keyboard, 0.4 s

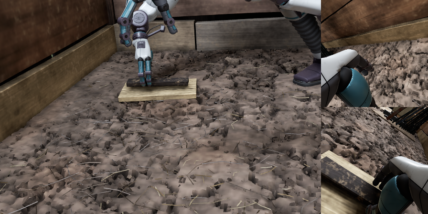R -99 519 1509, 4 100 -4, -8 -4 -100, 53, tips 21 28 153, 29 103 155, 5 102 154. L -48 212 984, 0 100 0, 86 0 50, 119, tips 21 14 152, 30 -130 154, 6 -130 154. Camera 584, -4 40 92, 100 9 0

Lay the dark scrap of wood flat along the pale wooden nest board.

R> d1 f8 s1 q1 x15
